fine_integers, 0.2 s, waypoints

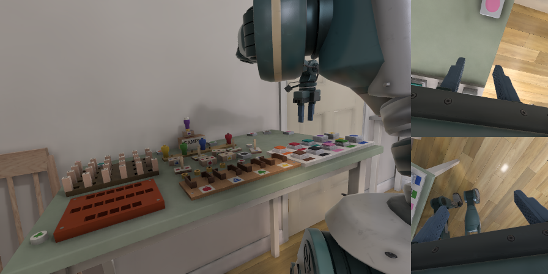R 384 -271 235, 0 0 -100, 0 -100 0, 110. L 571 114 79, 3 3 -100, 72 -69 0, 48. Base. Camera -361 210 211, 91 37 -20, 36 -93 -10
38423,-27114,23546,-31412,1,0,11000,57067,11404,7933,-28734,-12209,-675,4797,0,0,0

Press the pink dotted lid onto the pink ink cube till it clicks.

38402,-27134,23576,-31413,2,3,11000,62800,17374,8933,-28563,-12276,-1311,4797,24,29,-9
